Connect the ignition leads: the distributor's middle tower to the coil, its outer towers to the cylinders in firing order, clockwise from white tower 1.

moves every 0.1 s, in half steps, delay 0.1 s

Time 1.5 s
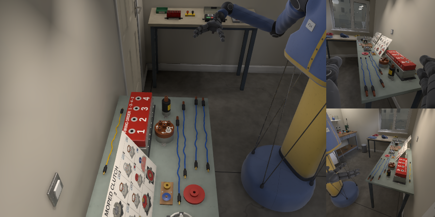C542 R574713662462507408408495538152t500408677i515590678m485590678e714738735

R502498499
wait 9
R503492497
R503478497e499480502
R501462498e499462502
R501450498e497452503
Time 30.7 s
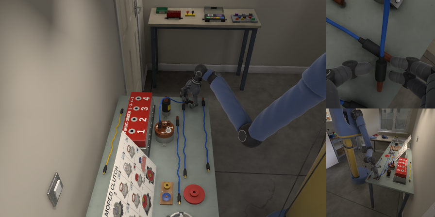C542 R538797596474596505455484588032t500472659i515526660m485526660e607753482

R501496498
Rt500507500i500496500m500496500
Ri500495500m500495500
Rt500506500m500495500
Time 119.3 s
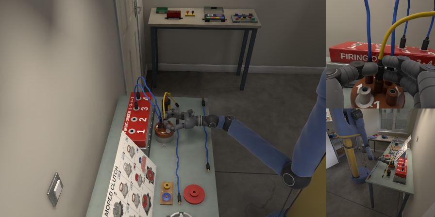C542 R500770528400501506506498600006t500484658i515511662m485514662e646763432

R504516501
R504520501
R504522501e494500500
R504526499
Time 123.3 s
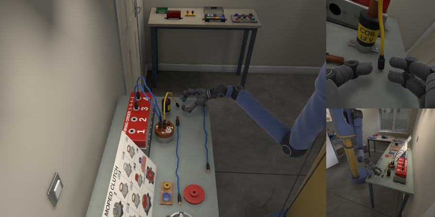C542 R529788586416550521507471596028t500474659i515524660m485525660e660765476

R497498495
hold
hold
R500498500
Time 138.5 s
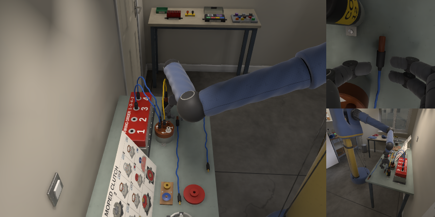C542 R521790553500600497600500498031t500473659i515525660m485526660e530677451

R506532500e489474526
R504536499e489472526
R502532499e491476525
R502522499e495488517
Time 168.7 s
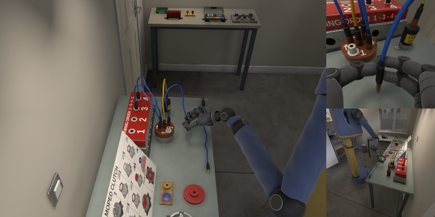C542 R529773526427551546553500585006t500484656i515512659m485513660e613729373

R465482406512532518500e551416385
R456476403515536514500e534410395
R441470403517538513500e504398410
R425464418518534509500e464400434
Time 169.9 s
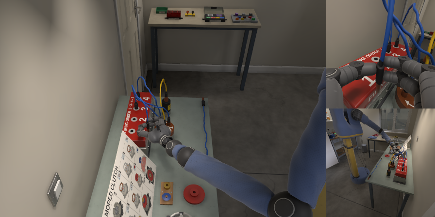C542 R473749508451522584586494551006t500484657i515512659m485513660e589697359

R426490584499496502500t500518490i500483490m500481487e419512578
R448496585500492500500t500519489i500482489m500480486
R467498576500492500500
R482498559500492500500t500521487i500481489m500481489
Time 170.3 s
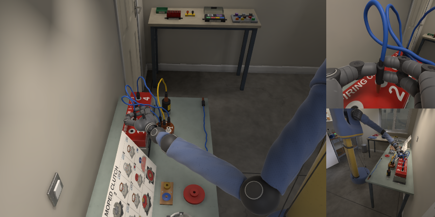C542 R460749526449522583584494554006t500484657i515512659m485513659e575701374

R490496539
R497496520
hold
hold
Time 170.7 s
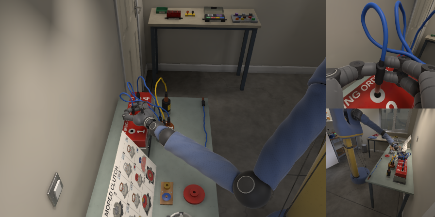C542 R458749531447522582583494555007t500484657i515512660m485514660e573703378

hold
hold
hold
R504502501503496497500
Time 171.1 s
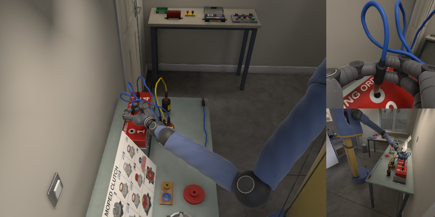C542 R458749531447522582583494555008t500484657i515513660m485515661e573703378

R504508499505496495500
R504506499505496497500
Rt500519488i500482489m500481489
Rt500516491i500484491m500483491
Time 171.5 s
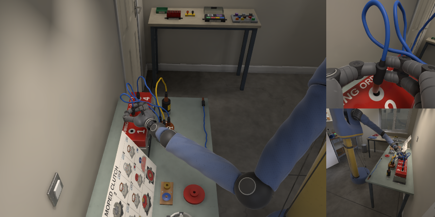C542 R459751531446520581582491557009t500483658i515514661m485515661e575706379

Rm500484491
hold
hold
R504500501503502495500
R504502499506502491500
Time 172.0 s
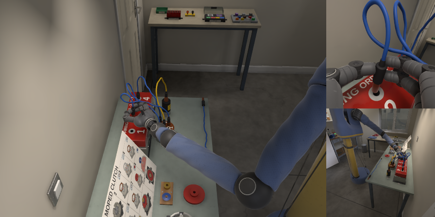C542 R459751531446521582582490557010t500482658i515514661m485516661e575706379

hold
hold
R504498501500500500500
R504502501
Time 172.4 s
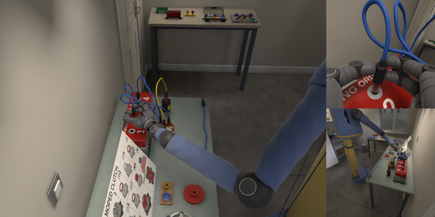C542 R459751531447520583582486556011t500482658i515514661m485516661e576707379

R504506501
R504508501
R504510501t500519489i500483490m500482490
R504510501
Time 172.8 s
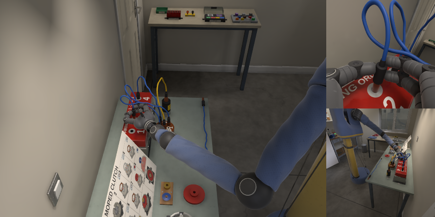C542 R459754531448520583582485556011t500482658i515514661m485516661e576708380

Rt500517490i500484491m500483490
hold
hold
hold
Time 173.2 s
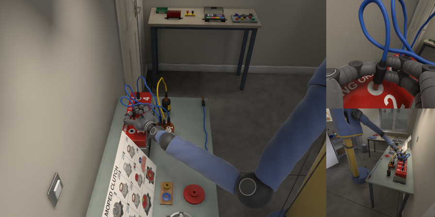C542 R459755531448520583582485555011t500482658i515514661m485516661e576708380

R502506501
R502516501
R504522501t500519489i500483490m500482490
R504526501t500521488i500481489m500480489e496510514
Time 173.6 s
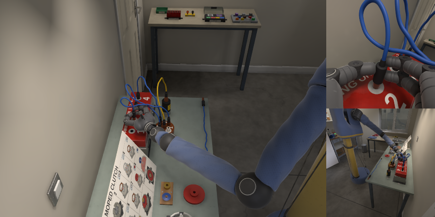C542 R459757531448520583582485555011t500482658i515514661m485516661e577710382

R502526501t500523486i500479487m500478487e497510512
R504532499t500524485i500478486e500514515
R504536499e504516516
R504532499e505516514
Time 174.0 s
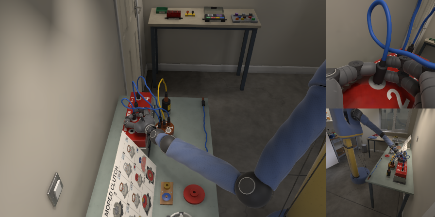C542 R459761531448520583582486555010t500482658i515514661m485516661e576711383

R505526497e504514509
Re502512509
hold
hold
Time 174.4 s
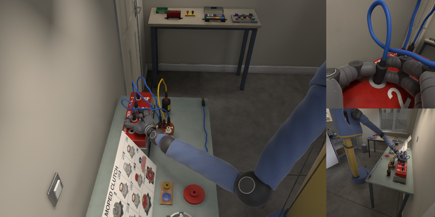C542 R459761531448520583582486555010t500482658i515515661m485516661e576711384

R505516497
R505508497
R505500497
R505492497
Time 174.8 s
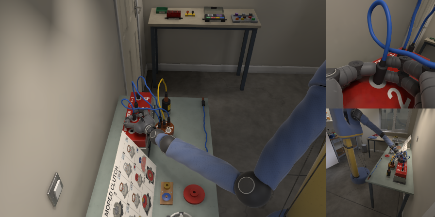C542 R459761531448521583582485556010t500482658i515514661m485516661e576711383

R505490497
hold
hold
R504496499t500521487i500481488m500480488
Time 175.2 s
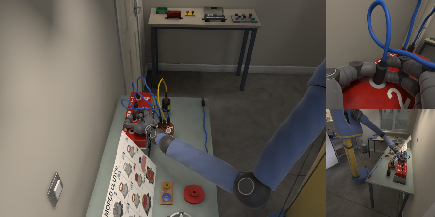C542 R459761531447521583582485556010t500482658i515514661m485516661e577711382

R507498496t500512493i500490493m500489493
R514494485t500497499i500505498m500503498
R523490469t500493501i500510499m500508499
R537488446t500492500i500510498m500509498
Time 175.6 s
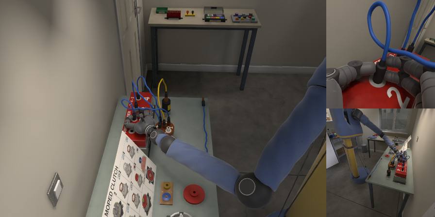C542 R460761529447521583582485556017t500479658i515518660m485518660e579710380

R548488430t500494501i500508500m500507500e539486446
R557488418t500498500i500503500m500503500e550480437
R564490407e563478428
R566492402i500499500m500499500e572476426
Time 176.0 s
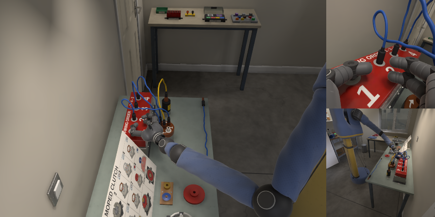C542 R472758510447521582581486556028t500474659i515525660m485525660e592706364

R565492406498504499500e566470431
R552492431481516493500e529450446
R540494459462528486500e480436468
R535498478449534480500e442426486
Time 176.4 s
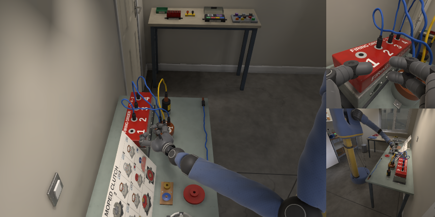C542 R484758494457535583586489549027t500474659i515524660m485524660e599696351

R543502485440534478500e417418502
R565502480436532477500e401392505
R588504472437528479500e397370505
R602508467445522483500e415380508
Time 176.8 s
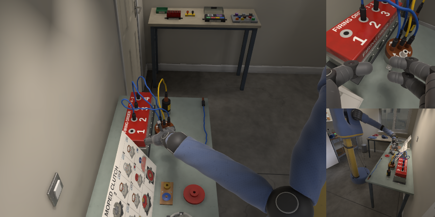C542 R499761488482573565594493533027t500474659i515524660m485524660e583674350

R613514466450520487500
R616522469455520490500
R615528473456520492500
R612536476458520495500
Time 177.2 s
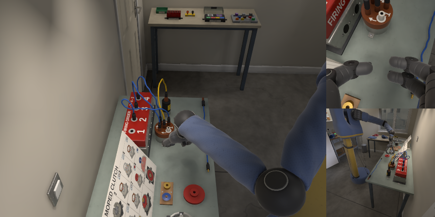C542 R524766480494592539598497522027t500474659i515524660m485524660e573658352

R610542482460520495500e430468554
R607552485462522496500e421480572
R603560488462524496500e418500583
R585562492466522497500
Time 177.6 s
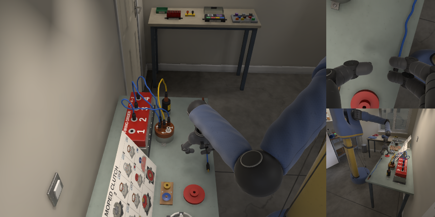C542 R547778475500599512600499506027t500474659i515524660m485524660e559655364

R564558494469518500500
R542546497477514500500
R527532499485510500500
R515516500492506500500
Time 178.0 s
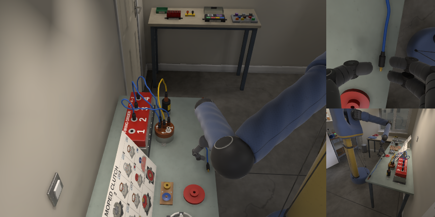C542 R557789473500600496600500496027t500474659i515524660m485524660e549660378

R506502502496502501500
hold
hold
hold
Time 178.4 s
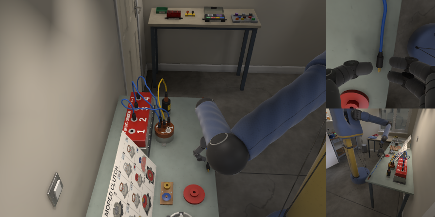C542 R557790474500600494600500495027t500474659i515524660m485524660e547660380

hold
hold
R502500501
hold
hold
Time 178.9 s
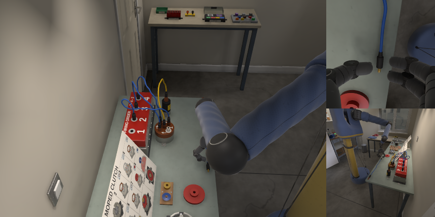C542 R557790474500600494600500495027t500474659i515524660m485524660e547660381

R504496501
hold
R502506501500502500500
R499524502500504500500
R499534502
R501534498
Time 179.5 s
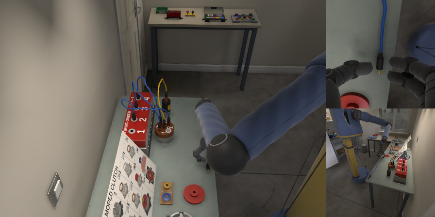C542 R557794474500600494600500493027t500474659i515524660m485524660e548664381

R502526499
R502516499
R502508499
hold
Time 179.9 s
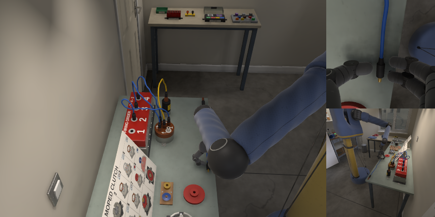C542 R557800473500600494600500493027t500474659i515524660m485524660e549667381

hold
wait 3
R504498501
R503500503498502501500
R501502502
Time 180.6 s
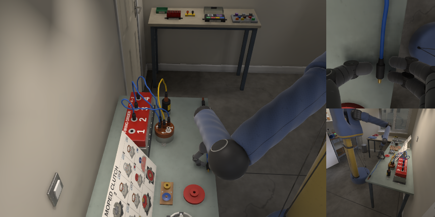C542 R557800474499600493600500492027t500474659i515524660m485524660e549667382

R502504501500500500500
R502506499
R502506499
R502506501
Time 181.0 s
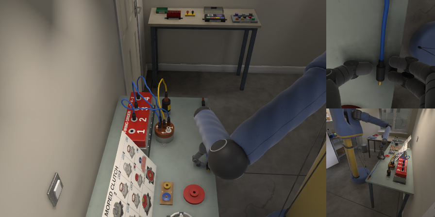C542 R557802473500600493600500492027t500474658i515524659m485524660e549668382

R502496501i500500501
hold
Ri500500501
hold
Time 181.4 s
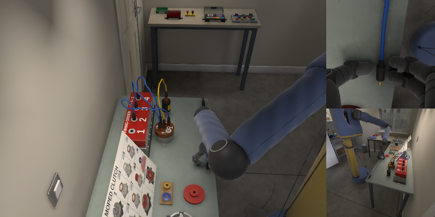C542 R557801474500600493600500492027t500474659i515524660m485524660e549668382

hold
hold
Rt500505500i500495500m500495500
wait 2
Rt500503500i500495500m500495500
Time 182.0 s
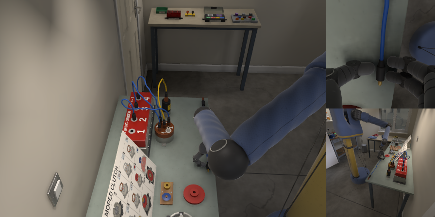C542 R557801473500600493600500492018t500479659i515519660m485519660e549668382

Rt500503500m500495500
Rt500503500i500496500
Rt500504500i500496500m500501500
Rt500499500i500496500m500501500
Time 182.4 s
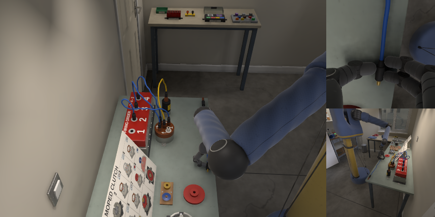C542 R557801473500600493600500492012t500481659i515515660m485516660e549668382

Ri500496501
Rt500503498i500498499m500496499
Rt500513493i500492495m500489495
Rt500522487i500485491m500482491
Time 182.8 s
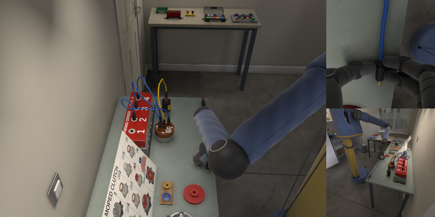C542 R557801473500600493600500492009t500482658i515513660m485516660e549668382

Rt500523485i500482489m500481489
Rm500481489
Rt500519488
Ri500483490
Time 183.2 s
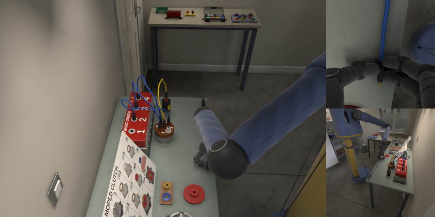C542 R557801473500600493600500492003t500487656i515511659m485514659e549668382

Rm500481490
hold
R504490501
R504474501
